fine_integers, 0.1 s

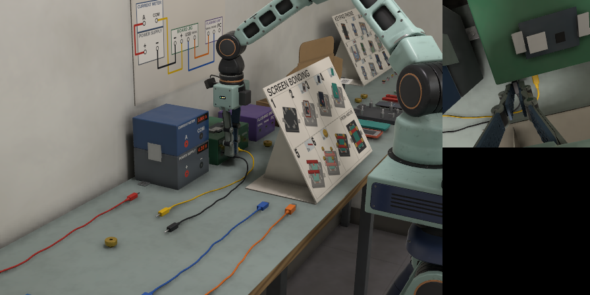R 568 -139 52, -1 0 -100, 0 -100 0, 11. Base. Camera -245 1341 659, 47 -82 -34, -87 -50 0
56767,-13888,5155,31381,-12,-125,1080,0,0,0

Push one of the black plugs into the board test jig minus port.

57315,-13882,5106,31381,-5,-101,0,-2,8,0
